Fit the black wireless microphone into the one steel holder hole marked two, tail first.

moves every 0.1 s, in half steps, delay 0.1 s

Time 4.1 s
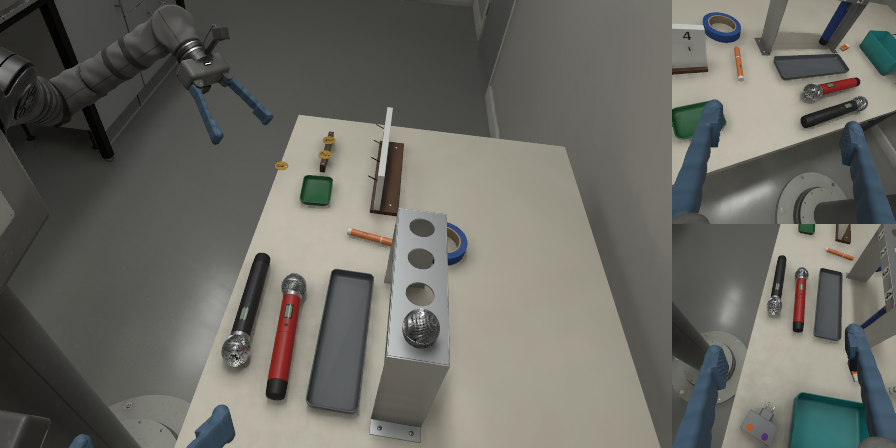C546 R462615289507567574596476513124e408627204 L458639447561553441441481422124e345643470

hold
L502502481504502501500
L507506452509506502500
L512510416515512504500
L516512391518516506500
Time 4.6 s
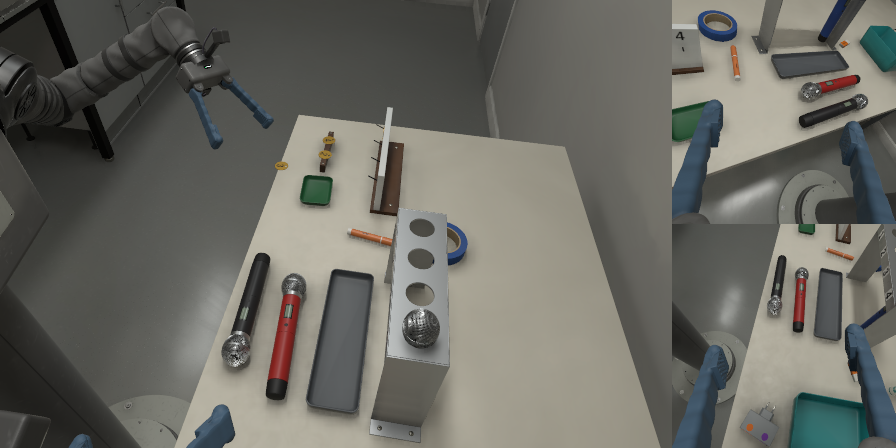C546 R462615289507567574596476513124e408627204 L458640442559556442439484422124e346643470

L517514379521518506500
L517516377522518507500
L516518374524518505500e589454548
L515518373524520505500
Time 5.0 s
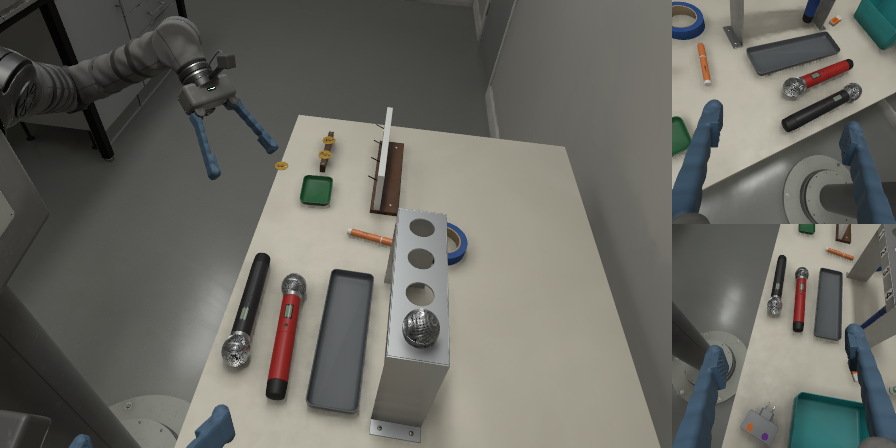C546 R462615289507568573596476513124e408627204 L462643421551566444432490427124e355638477

L512516386521518506500
L508514410518516506500
L508512430515512504500
L507512442513512503500
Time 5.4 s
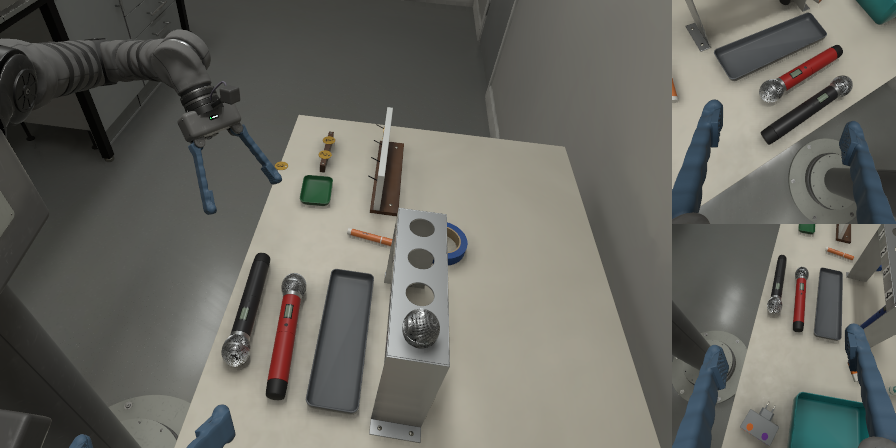C546 R462615289507568573596476513124e408627204 L464646402542575448425497434124e374626486

L507512442513512503496e589488495
L506514436514512505500e604526474
L508514430515514504500e617548456
L508516423518516506500
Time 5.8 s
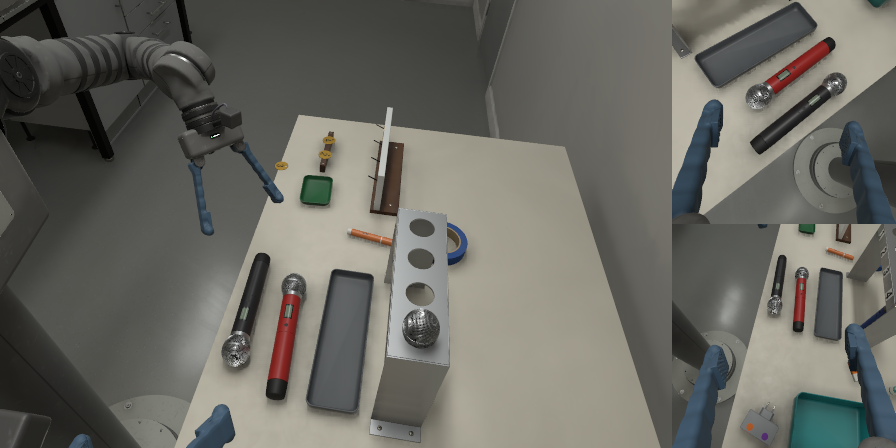C546 R462615289507568573596476513124e408627204 L465648391537580452421500439123e390622486

L508520410524520505493
L509526396530524508486
L507530389534526508500
L505532395535526510493
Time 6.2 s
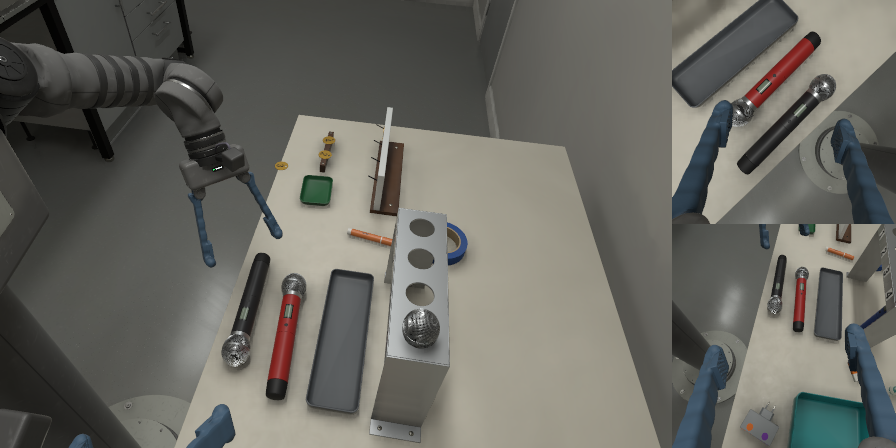C546 R462615289507568573596476513124e408627204 L467652375528587460413505450106e415629474

L503532404535528510500e641462389
L500534414533528510494e622444394
L498534423533528510500e605436399
L496536434533528510493e591434398
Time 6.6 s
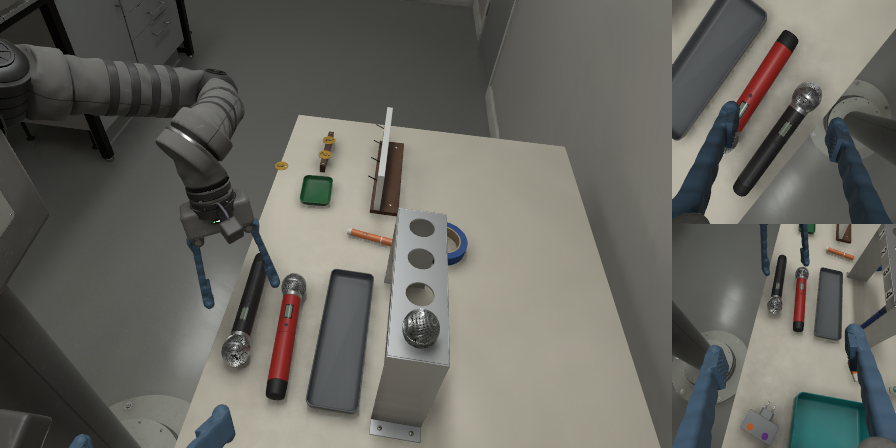C546 R462615289507568573596476513124e408627204 L467659356516596478405509469093e446621449

L494538442533528510500e575442399
L492538451533528510493e562454399
L490538460533526510500
L489540469534526508495
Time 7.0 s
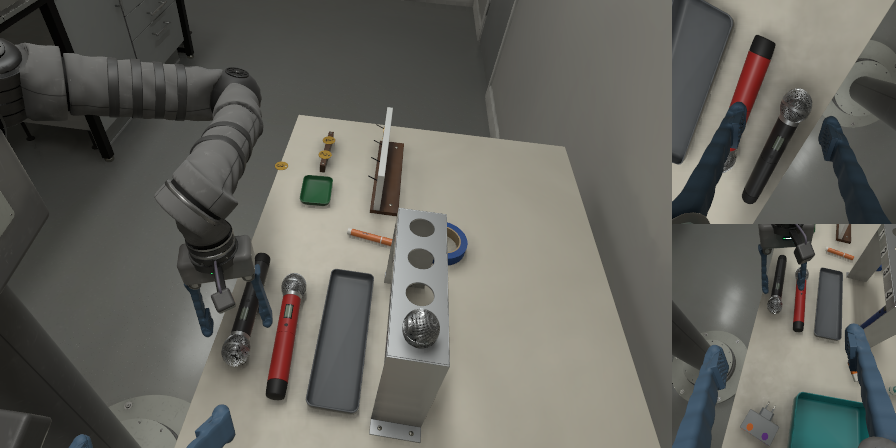C546 R462615289507568573596476513124e408627204 L466665348508600495401507485079e456613436

L487540477534528508500e534462410
L485542486534528508500
L484540498528524509500
L484538505522518507500
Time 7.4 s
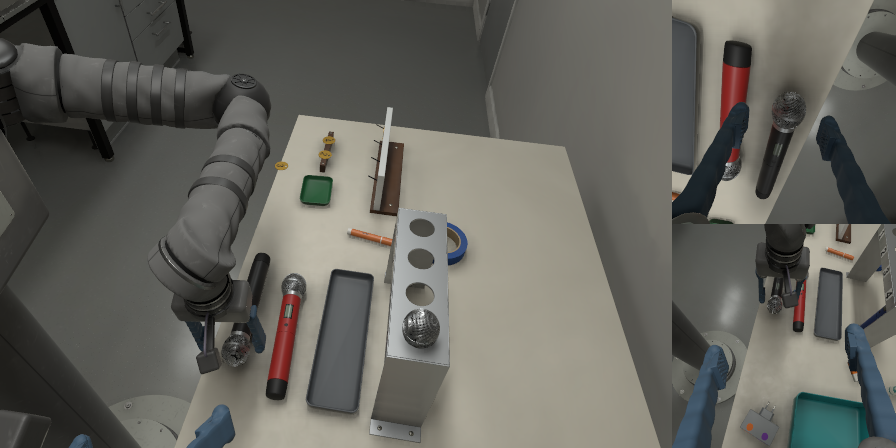C546 R462615289507568573596476513124e408627204 L464672344503599515400503503074e463607420

L488526506
L493514502506504502500
hold
hold
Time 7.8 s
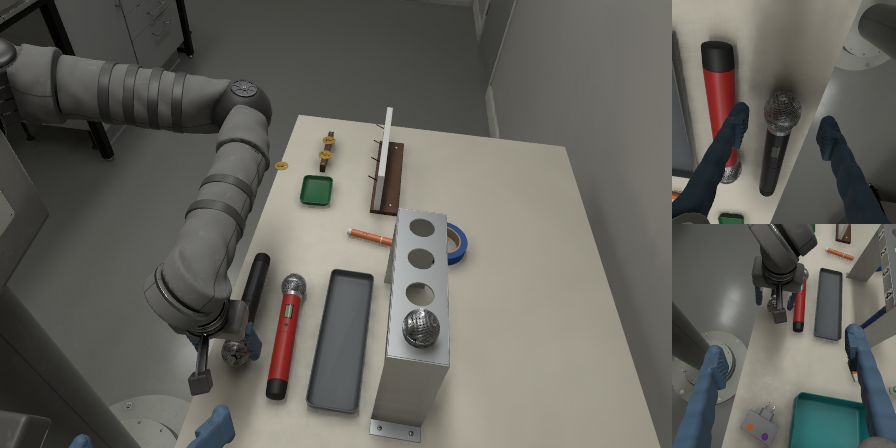C546 R462615289507567574596476513124e408627204 L462677345502597522400500509074e464606414

hold
L502524507500500500490
L502550514e497512510
L501566518
L501560516
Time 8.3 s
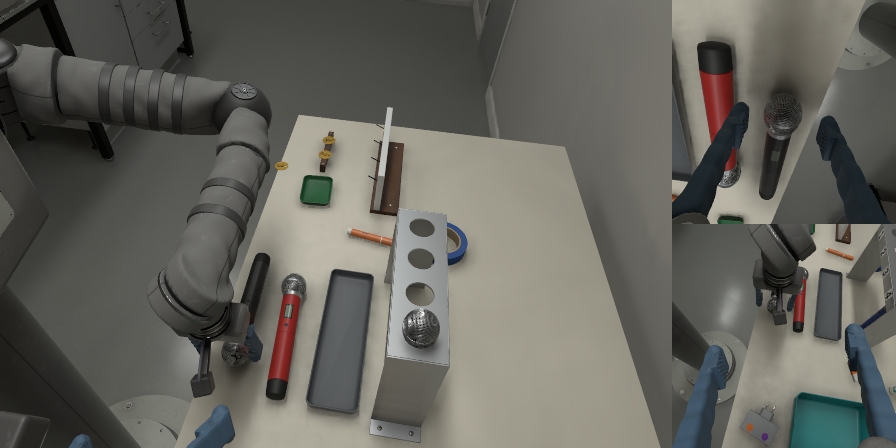C546 R462615289507567574596476513124e408627204 L462680346502597523400500509074e464608414

L501548511
L502536507
L500522503
hold
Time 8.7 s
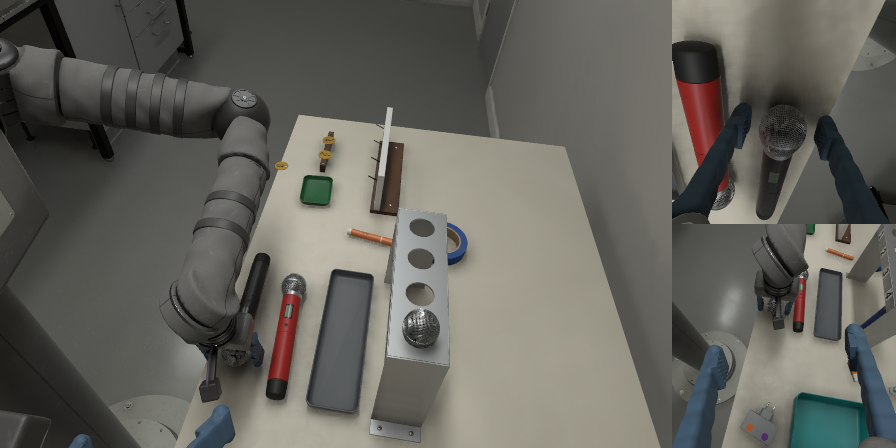C546 R462615289507567574596476513124e408627204 L463689348502597523400499509064e463611415

hold
L500500500498500499460
L500500500500500500460
L500500500500500500460
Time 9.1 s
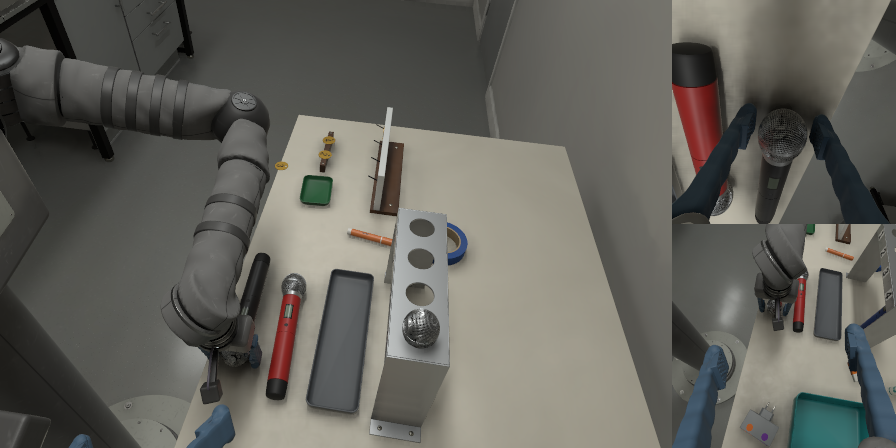C546 R462615289507567574596476513124e408627204 L463691348502597522400500509048e463612416

L500500500500500500490
L500500500500500500490
L500500500500500500490
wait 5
L500480500490500500500
L502460501480500500500
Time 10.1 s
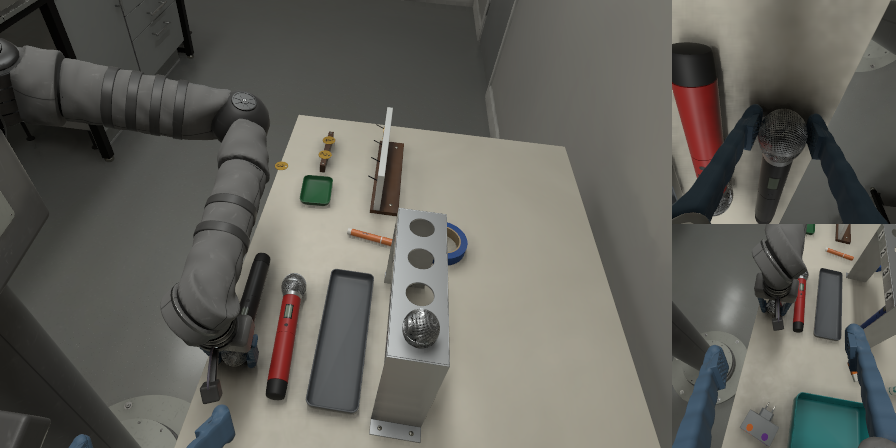C546 R462615289507567574596476513124e408627204 L463691348502597522400500509046e463612416

L502436504467500500500
L501422508462500501500
L501416511457498497500
L502416517456496494500e451510613
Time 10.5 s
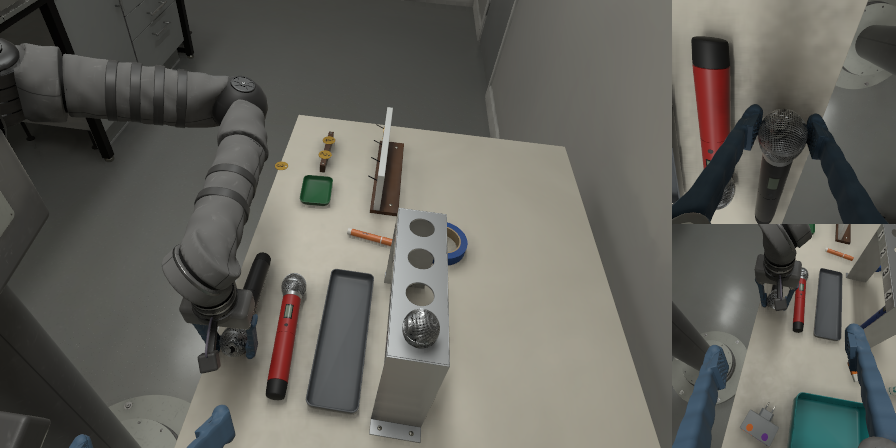C546 R462615289507567574596476513124e408627204 L463682349502600506400502509046e460611428

L504420521456494492500
L503422525456494492500
L504424531455494493500
L504428534455494493500
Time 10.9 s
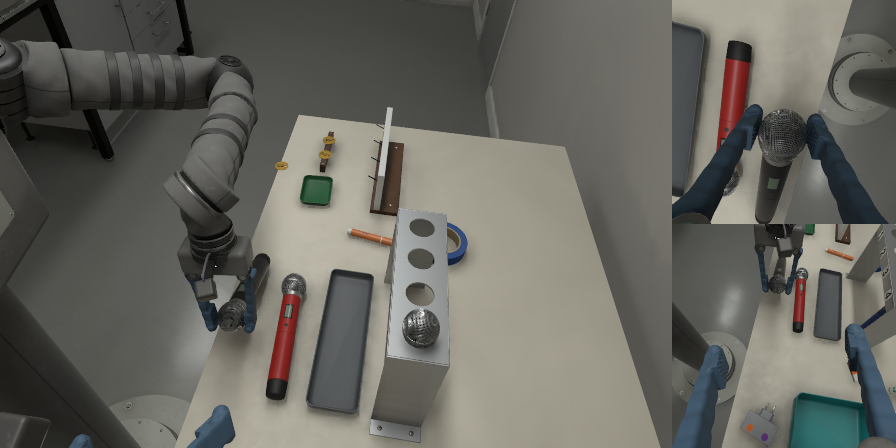C546 R462615289507567574596475513124e408627204 L463667352507597478400508505046e450613449

L506432538456492494500
L506436542456490494500
L507438546455490496500
L507442550455490496500
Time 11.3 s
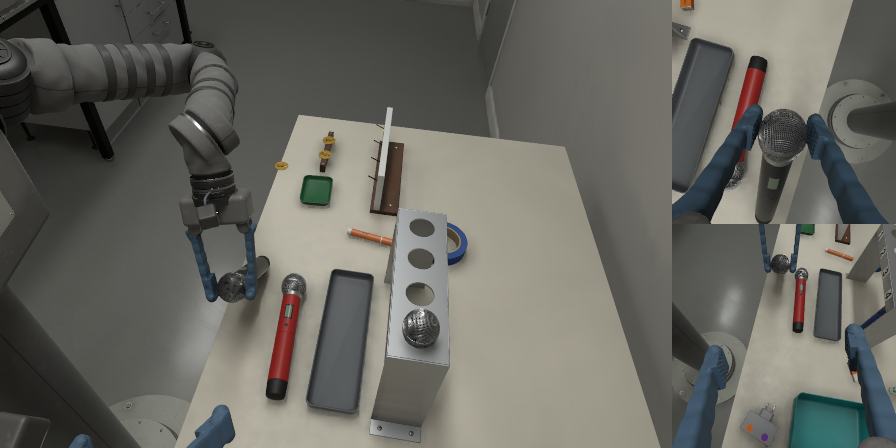C546 R462615289507567574596475513124e408627204 L464654359513586450401513496046e428616471

L507448553455490496500
L506454555455488496500
L508458559454488497500
L507462560456488499500
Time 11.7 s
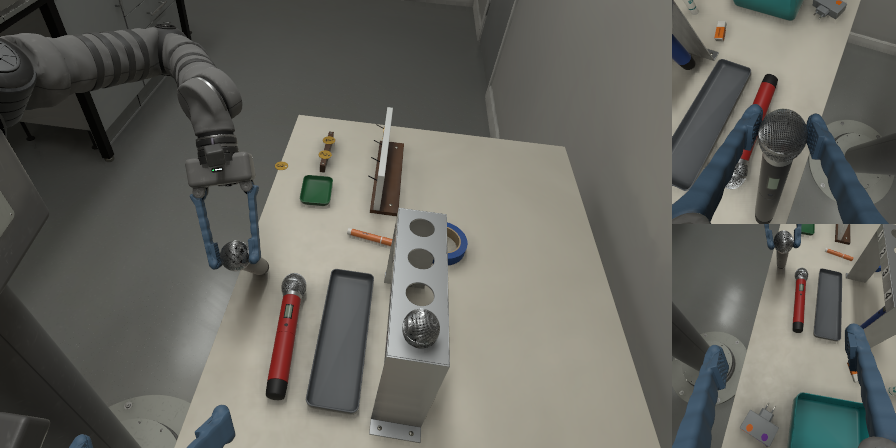C546 R462615289507567574596475513124e408627204 L465645367518571432402513487046e411614482

L508468564456486502500
L510468566457484500500
L518448565466478499500
L527420561475472496500
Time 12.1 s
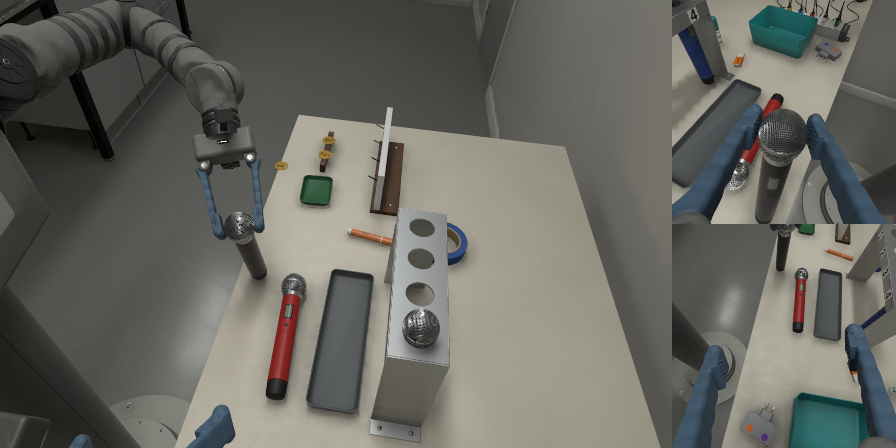C546 R462615289507567574596475513124e408627204 L466639378525550417403509477046e390603491

L532392540484470495500
L538378516488470496500
L545374497490472497500
L552374485488474499500
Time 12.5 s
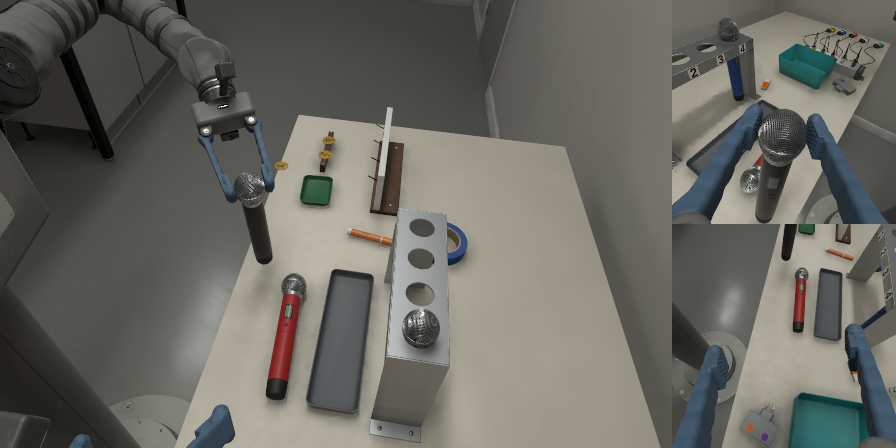C546 R462615289507567574596476513124e408627204 L471623386540539417409507459046e381588493

L558378477488476499500
L568382471488476496500
L579388470488474496500
L588394467490474497500
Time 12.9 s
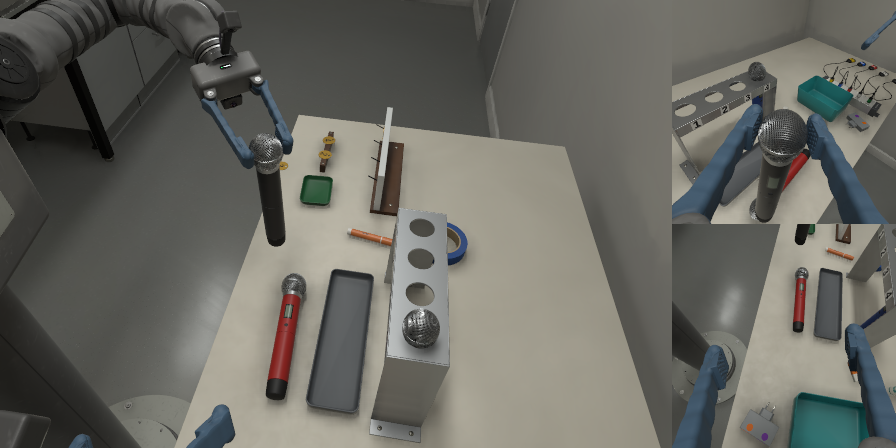C546 R462615289507567573596476513124e408627204 L481602383552534422416505446046e389597492

L595404465488474499500
L602414462488474499500
L609430460490474500500
L614442459493474500500
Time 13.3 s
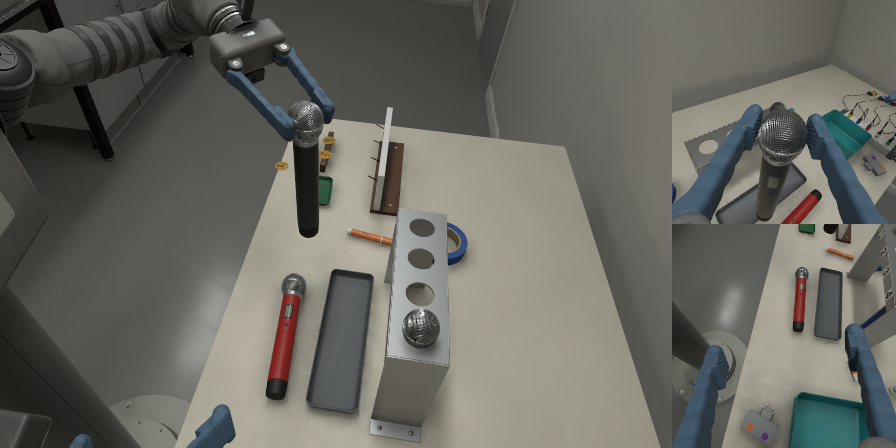C546 R462615289507568573596476513124e408627204 L497584377564529428425502434046e414607483

L622460460496474499500
L625474462498474499500
L628492465498474499500e587488423
L627506466500474500500
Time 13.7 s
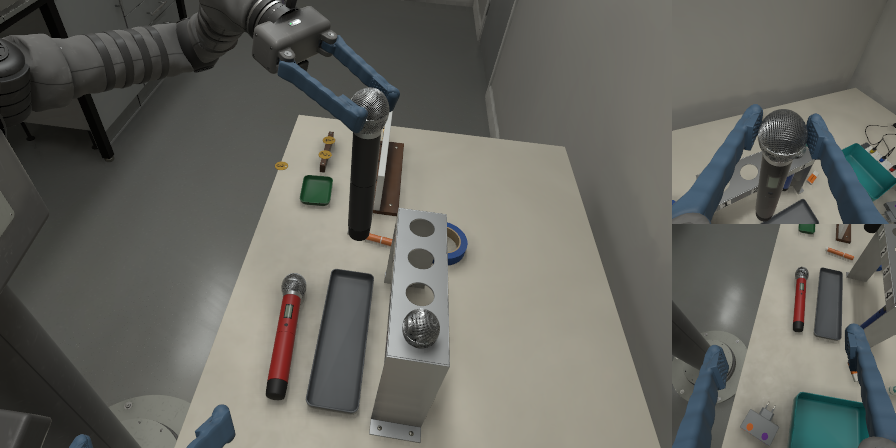C546 R462615289507568573596476513124e408627204 L518575370574526438436500423046e434606469

L612516472500480500500
L590522478500486500500
L554518489
hold
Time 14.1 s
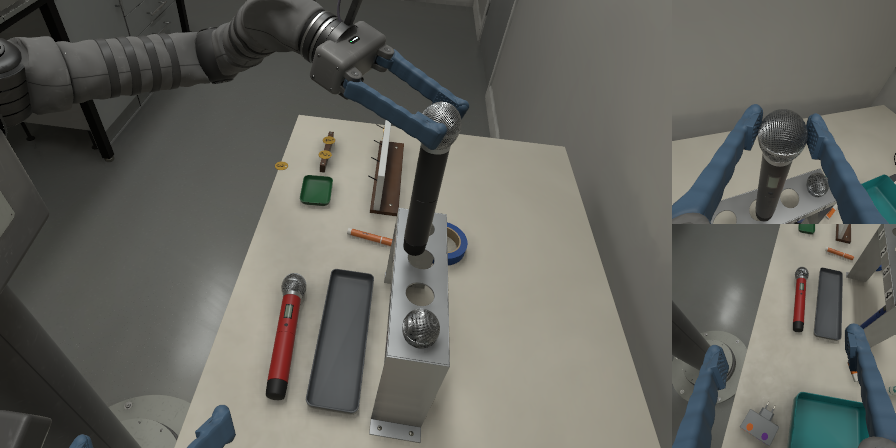C546 R462616289507568573596476513124e408627204 L538577365581526447446500416046e446605457

hold
hold
L500502500
hold
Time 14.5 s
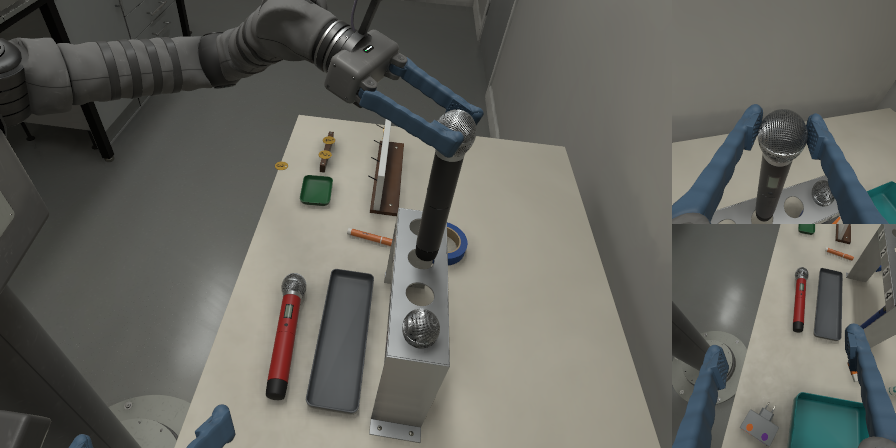C546 R462615289507567574596476513124e408627204 L541578364582526449447500415046e447606455

hold
L502512501502500504500
L504522501504500505500
L503538500504500505500
L501550498
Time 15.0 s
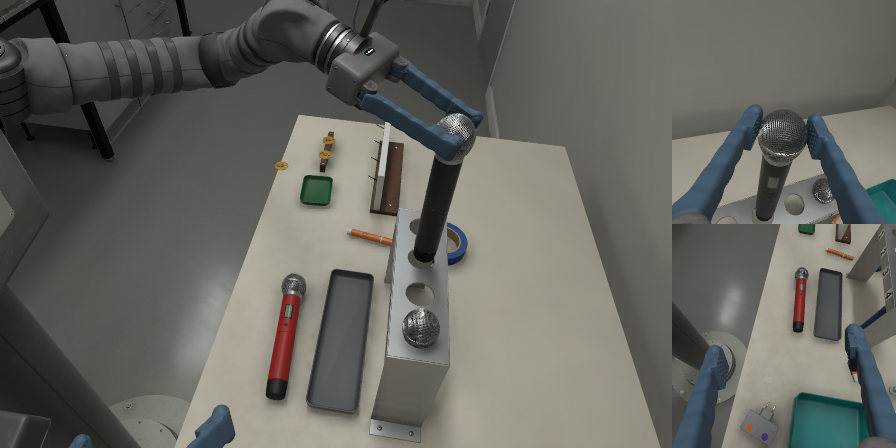C546 R462615289507567574596476513124e408627204 L542580364581528449447500415046e447607455

L500572500
L499592502
L499612502
L499624502
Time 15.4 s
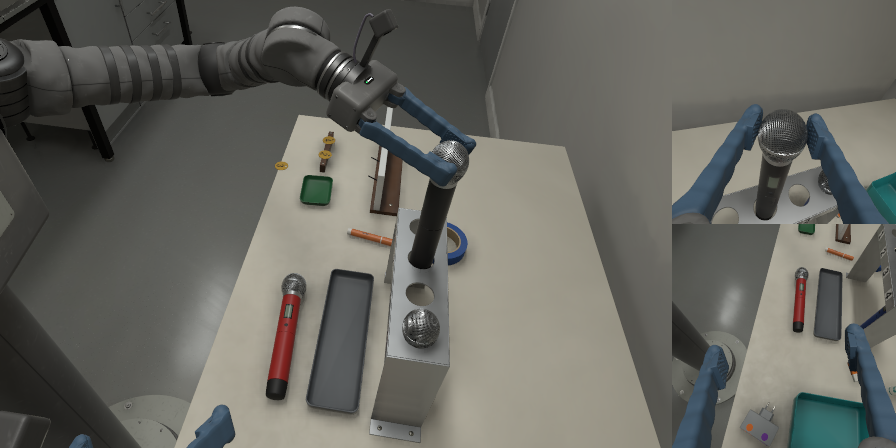C546 R462615289507567574596476513124e408627204 L542591364581529449447500415046e445612456

L500630500
L500630500
L500620500e466560502
L497608500
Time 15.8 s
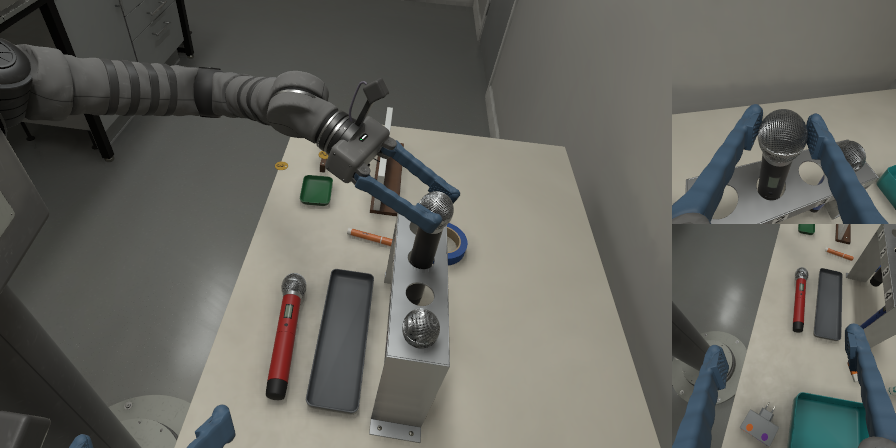C546 R462615289507567574596476513124e408627204 L542614364581529449447500415046e439626457

L499584502
L497564500
L500540500
L500526500
